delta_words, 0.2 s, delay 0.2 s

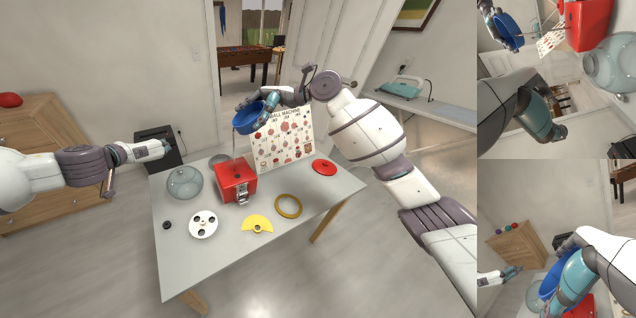R 30 257 525, -77 57 -29, -38 -4 93, 119, tips 19 -15 150, 29 115 158, 5 136 153. L -325 374 493, -32 44 84, -93 2 -36, 34, tips 21 -21 153, 22 -95 155, 9 -54 93. Base. Head 0 41. Camera 1378, 0 66 75, 100 0 0

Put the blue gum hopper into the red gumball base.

R right 13 away 4 tipaway 0 close 14t500506502i500502499m501485502 L right 0 open 1t500500500i500501500m500500500 B500500500 E500500
